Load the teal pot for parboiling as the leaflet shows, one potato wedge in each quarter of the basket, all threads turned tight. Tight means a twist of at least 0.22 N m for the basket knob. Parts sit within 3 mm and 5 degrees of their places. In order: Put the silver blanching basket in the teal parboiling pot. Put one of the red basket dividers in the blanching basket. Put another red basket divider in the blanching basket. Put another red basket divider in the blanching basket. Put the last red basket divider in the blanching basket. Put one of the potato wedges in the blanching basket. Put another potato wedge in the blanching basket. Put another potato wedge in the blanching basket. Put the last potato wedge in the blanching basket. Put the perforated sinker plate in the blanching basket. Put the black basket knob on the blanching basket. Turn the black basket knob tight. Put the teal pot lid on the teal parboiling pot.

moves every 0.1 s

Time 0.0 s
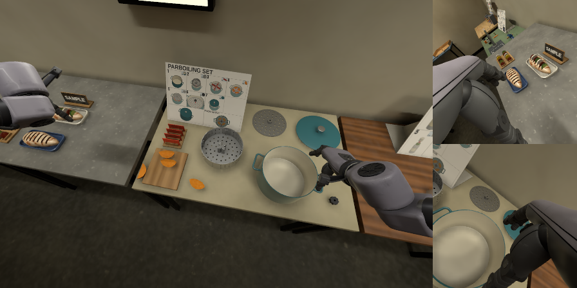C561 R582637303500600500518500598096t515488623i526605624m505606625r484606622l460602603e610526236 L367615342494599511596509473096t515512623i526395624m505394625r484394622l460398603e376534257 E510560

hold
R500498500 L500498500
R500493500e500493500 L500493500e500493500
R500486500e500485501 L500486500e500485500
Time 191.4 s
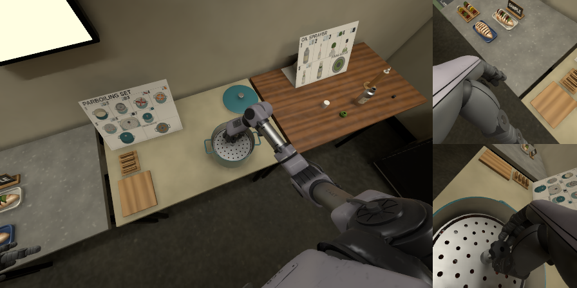C566 R524701347501600500401501483028t515524624i522568625m505566625r488543556l472540551e578646281 L385624237540586532590456505096t515512623i526395624m505394625r484394622l460398603e398557140 E465566

R501502500
R500503500
R500504500
R500504500
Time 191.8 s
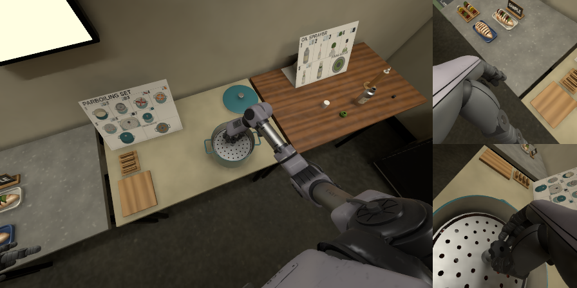C566 R524702347501600500401501483028t516524624i522568625m505566625r488543556l472540551e578646281 L385624237540586532590456505096t515512623i526395624m505394625r484394622l460398603e398557140 E465566

R500503500
R500503500
R500503500
R500504500t501517495
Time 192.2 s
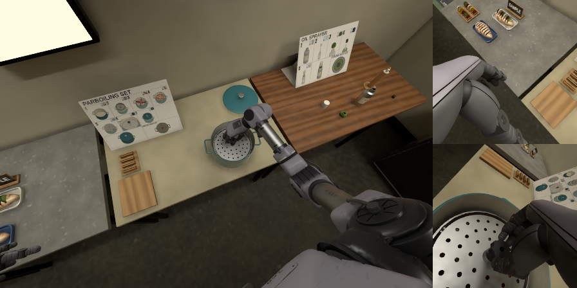C566 R524703347501600500401501484028t516524624i522568625m505566625r488543556l472540551e577646281 L385624237540586532590456505096t515512623i526395624m505394625r484394622l460398603e398557140 E465566

R500504500
R500503500
R500502500
R500502500
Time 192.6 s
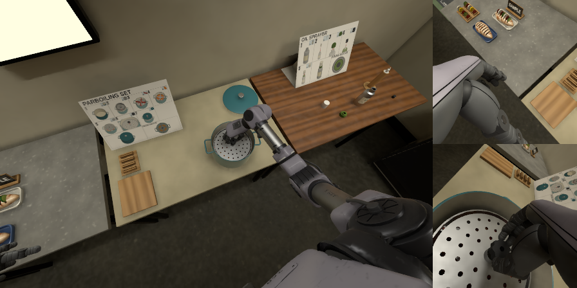C566 R524705347501600500401501483028t515524624i522568625m505566625r488543556l472540551e577646281 L385624237540586532590456505096t515512623i526395624m505394625r484394622l460398603e398557140 E465566

R500502500
R500502501
R500502501
R500500500t500516496
hold
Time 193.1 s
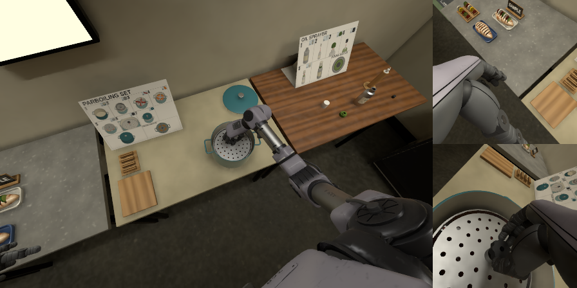C566 R524705347501600500401501484028t515524624i522568625m505566625r488543556l472540551e577646281 L385624237540586532590456505096t515512623i526395624m505394625r484394622l460398603e398556140 E465566

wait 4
R500500501500501500500
R500500501500509500500
R500500501501518499500
R500500500501528499500
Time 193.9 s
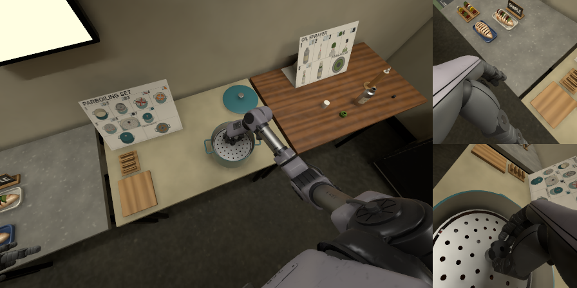C566 R524705347501600500400501497028t514524624i522568625m505566625r488543556l472540551e579647278 L385624237540586532590456505096t515512623i526395624m505394625r484394622l460398603e398557140 E465566

R500500500500536500500
R501501500500544500500
R500501500501548500500
R500500499502552500500
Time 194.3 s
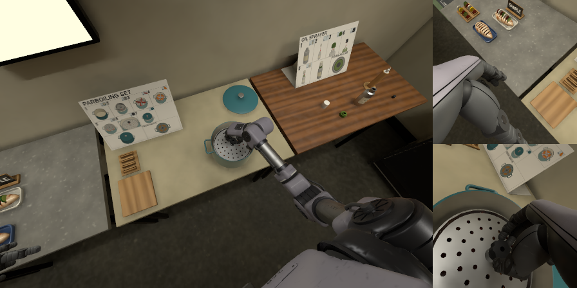C566 R524705348501600499417501556028t514524624i522568625m505567625r488543556l472540551e579652263 L385624237540586532590456505096t515512623i526395624m505394625r484394622l460398603e398556140 E465566

R500500499501552500500
R500500499501552499500
R500500500501552499500
R499501500501551499500
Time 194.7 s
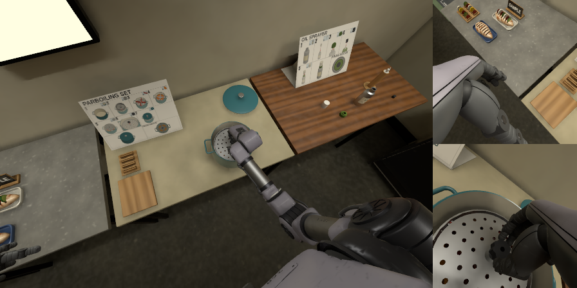C566 R524705347500600500479500598028t513524624i522568625m505567625r488543556l472540551e565655251 L385623237540586532590456505096t515512623i526395624m505394625r484394622l460398603e398556140 E465566

R499500500500552499500
R499500500500553499500
R499500499500552499500t504516496
R499500499500552499500
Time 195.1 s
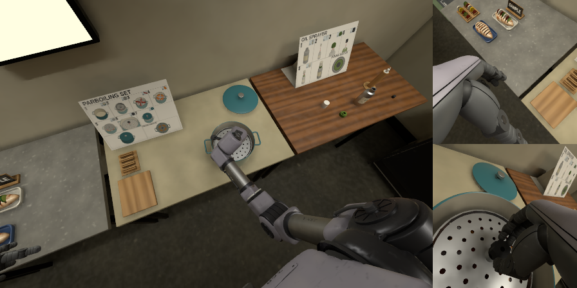C566 R524705347500600500553500585028t513524624i522568625m505567625r488543556l472540551e549653254 L385624237540586532590456505096t515512623i526395624m505394625r484394622l460398603e398556140 E465566

R499500500500551499500
R498500500500553499500
R498500500499552500500
R498500500499552500500
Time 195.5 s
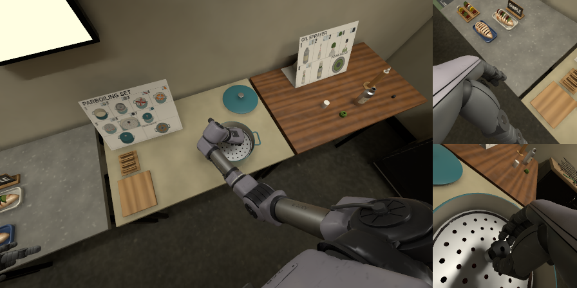C566 R524706347500600501597500524028t514524624i522568625m505567625r488543556l472540551e537647269 L385624237540586532590456505096t515512623i526395624m505394625r484394622l460398603e398557140 E465566

R499500500499551500500
R499499500499547500500
R499499500499541500500
R499499500498533500500
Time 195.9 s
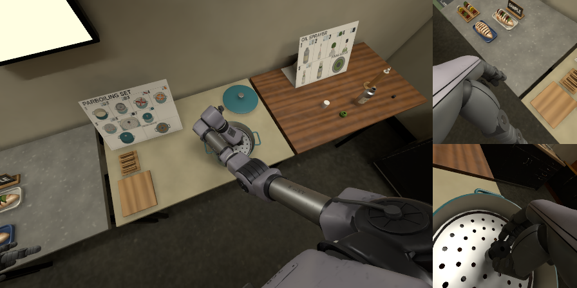C566 R524706347501600502590500457028t514524624i522568625m505567625r488543556l472540551e531636286 L385624237540586532590456505096t515512623i526395624m505394625r484394622l460398603e398557140 E465566

R500499500498523501500
R500499500499513501500
hold
hold
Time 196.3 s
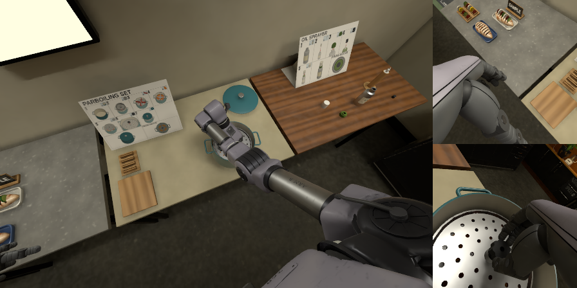C566 R524705347501600501578500438028t515524624i522568625m505567625r488543556l472540551e531632292 L385624237540586532590456505096t515512623i526395624m505394625r484394622l460398603e398557140 E465566

hold
Rt502511498i500494499m500495499
R500501500t501506499i500497499m500497499
R500503500t500501500i500499500m500499500
Rt500499500i500501500m500501500
